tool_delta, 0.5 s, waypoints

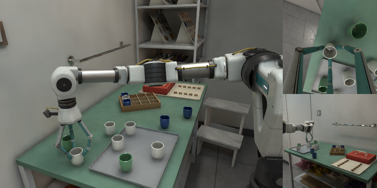R -265 497 644, 0 100 0, 55 0 83, 41, tips 0 -26 198, 23 14 199, -24 15 199. Base. Camera 548, -1 37 93, 100 3 0

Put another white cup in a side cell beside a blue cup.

R511564423500500499485t500518495i474484490m525484491 B500500500
